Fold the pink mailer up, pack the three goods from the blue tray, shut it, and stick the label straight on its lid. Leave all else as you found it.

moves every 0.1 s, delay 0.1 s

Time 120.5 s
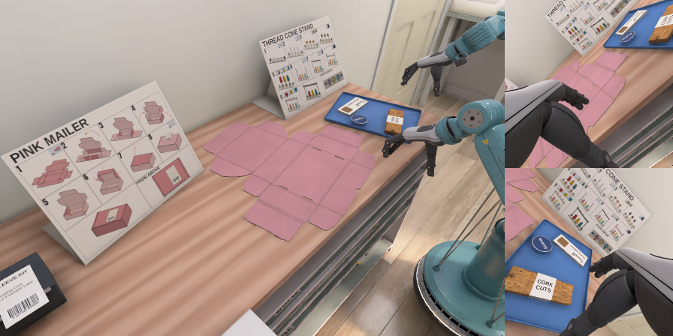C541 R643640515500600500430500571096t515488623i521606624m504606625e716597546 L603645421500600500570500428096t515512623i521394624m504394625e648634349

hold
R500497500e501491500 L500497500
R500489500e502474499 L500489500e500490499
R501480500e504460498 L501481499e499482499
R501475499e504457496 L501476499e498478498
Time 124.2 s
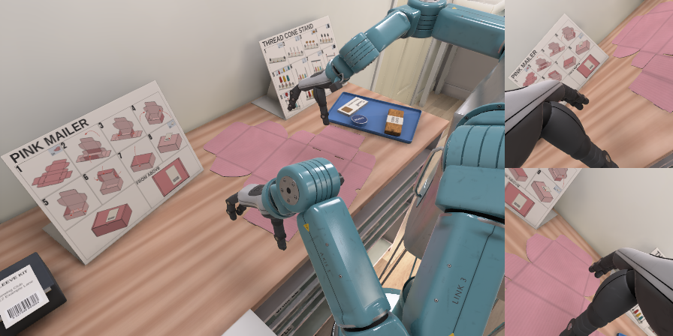C541 R534626449500600500426500567096t515488623i521606624m504606625e608571482 L499632353500600500574500433096t515512623i521394624m504394625e548620283

B505516501
hold
hold
hold
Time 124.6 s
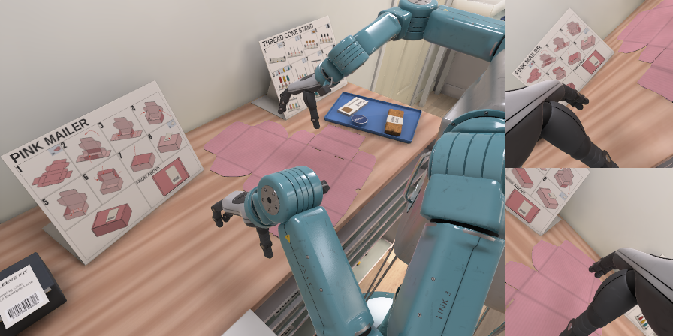C541 R531626447500600500426500567096t515488623i521606624m504606625e604571479 L496632351500600500574500433096t515512623i521394624m504394625e544620281

hold
hold
hold
hold
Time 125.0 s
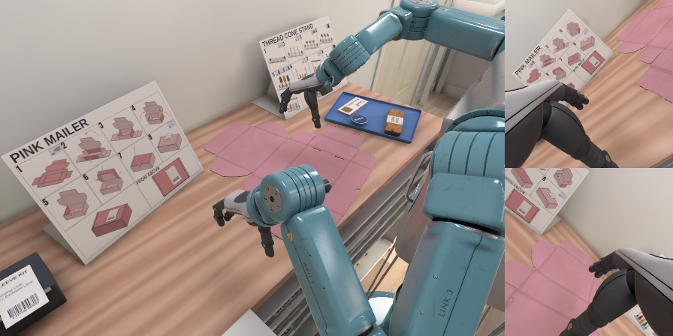C541 R531626447500600500426500567096t515488623i521606624m504606625e604571479 L496632351500600500574500433096t515512623i521394624m504394625e545620281

hold
hold
hold
R501501499499500500500
R502504495496501499500
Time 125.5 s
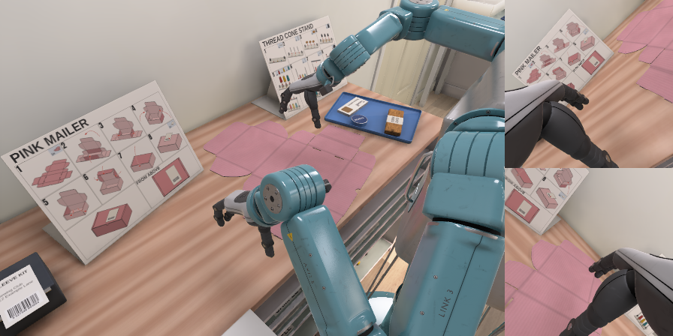C541 R531626447500600500426500567096t515488623i521606624m504606625e604571479 L496632351500600500574500433096t515512623i521394624m504394625e544620281

R504507491491502499500
R505509487487503498500e503506503
R507510483483504497500e505506504
R509511478479505497500e506509505
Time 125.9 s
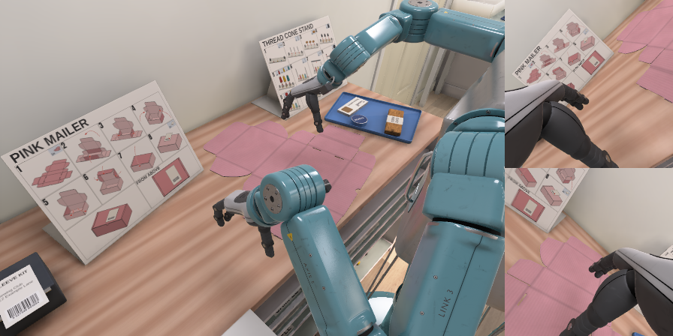C541 R533629442502599485428512569096t515488623i521606624m504606625e606574481 L496632351500600500574500433096t515512623i521394624m504394625e544620281

R510511473475507496500e506513505
R511509469472509495500e508515506
R512504466468511494500e510516506
R513498464464513492500e512518507
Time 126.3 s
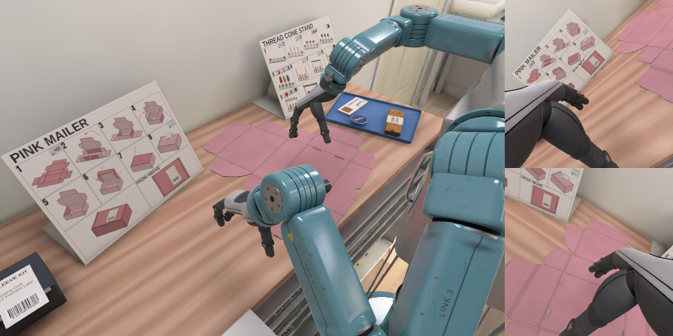C541 R537633431505589454436538567096t515488623i521606624m504606625e608578482 L496632351500600500574500433096t515512623i521394624m504394625e544621281

R511492464461515491500e513520507
R508485466459518489500e515521507
R506477469457521487500e516522506
R502470476455523485500e519523506
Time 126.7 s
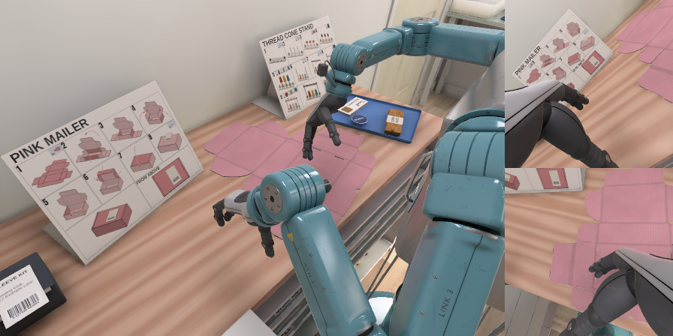C541 R542626412497543410462583541096t515488623i521606624m504606625e615589486 L496632351500600500574500433096t515512623i521394624m504394625e544620281

R498465486452524483500e521524506
R493461497450525480500e523524505
R489460509449526477500e524524503
R485462523449527474500e525523502
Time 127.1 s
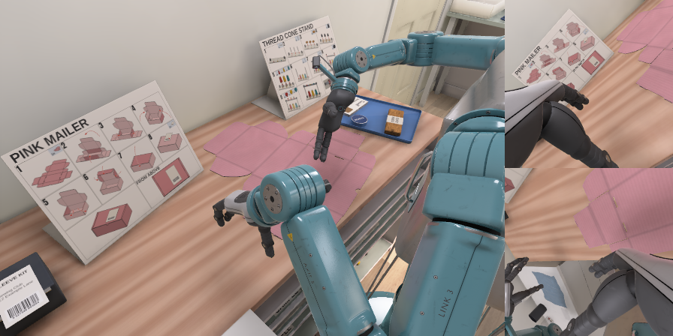C541 R539608407464480409494598481096t515488623i521606624m504606625e624598488 L496632351500600500574500433096t515512623i521394624m504394625e544620281

R483469537448527472500e527523502
R480474549447528473500e526521501
R475474558449529477500e521516500
R471473564453531482500e513510499
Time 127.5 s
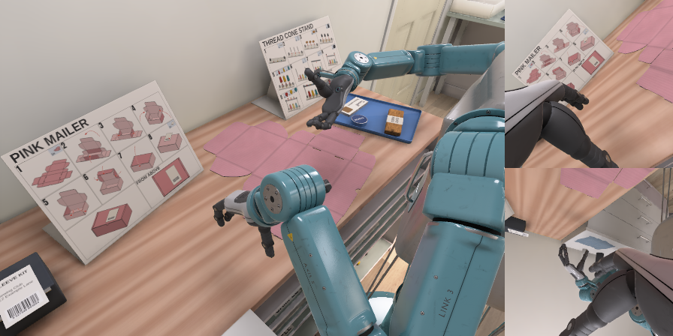C541 R530595423425453454506564423096t515488623i521606624m504606625e633605489 L496632351500600500574500433096t515512623i521394624m504394625e544621281

R472479567458531484500e507506499
R478492568461530482500
R486507565463529479500
R494519558464526477500e504504499
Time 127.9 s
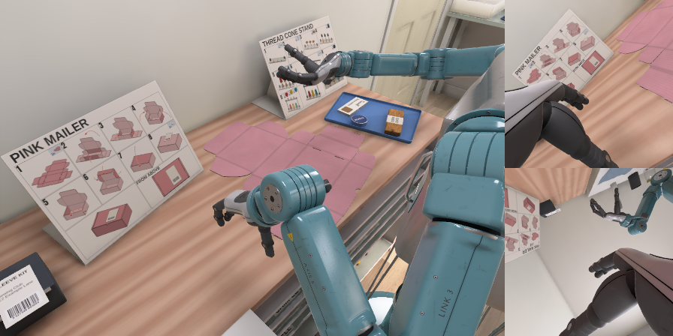C541 R518588454407469521475507403096t515488623i521606624m504606625e637608489 L496632351500600500574500433096t515512623i521394624m504394625e544621281

R502530548466523475500e503504498
R510540538467521472500e504505498
R520547531468519471500e506508497
R529551528469517472500e510514495
